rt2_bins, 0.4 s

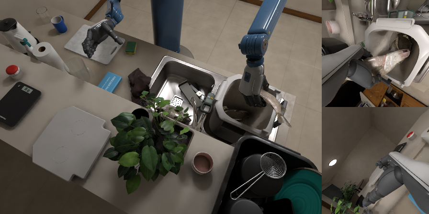R 504 -569 498, 100 8 4, 7 -99 9, 136, tips 21 -16 175, 30 148 177, 6 149 178, -18 150 173, -40 147 146. L 979 87 415, 37 70 -61, -41 71 57, 40, tips 23 -44 174, 30 -106 178, 7 -104 178, -17 -103 173, -39 -109 155. Camera 1258 -505 1242, -41 12 -91, 32 95 -2

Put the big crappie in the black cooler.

0 128 128 128 128 128 128 0 128 128 128 128 128 128 128 128 128 128 128 128 128 128 128 132 130 78 119 106 108 252 128 128 128 128 128 128 128 128 128 128 128 128 128 129 128
